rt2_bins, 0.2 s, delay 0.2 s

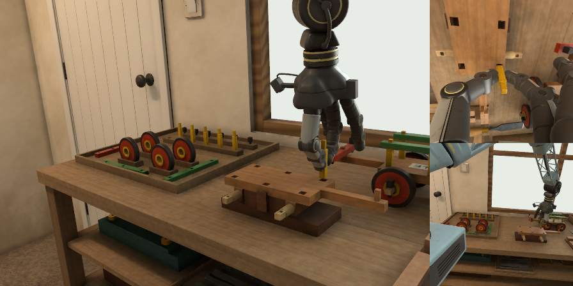R 736 -446 944, 10 3 -99, 98 15 11, 5, tips 0 -16 175, 30 95 176, 0 12 178, -30 95 176. Camera 123 -890 1181, 60 76 -26, 77 -63 -6

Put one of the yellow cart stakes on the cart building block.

0 128 127 121 135 129 128 255 128 128 128 128 128 128 128 128 128 128 128 128
